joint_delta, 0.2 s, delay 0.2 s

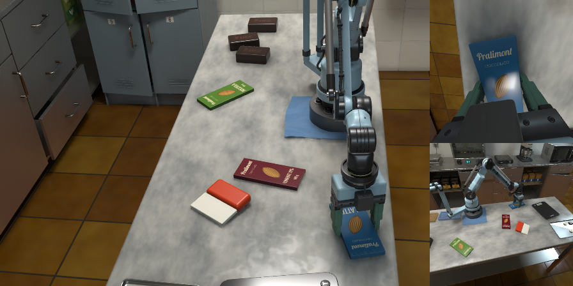R joints -61 37 137 0 90 -12, 204 369 913, 0 0 -100, 95 -30 0, 69. Camera 739 1073 1757, -27 -77 -58, -91 40 -9

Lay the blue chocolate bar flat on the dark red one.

R503451449500500482495
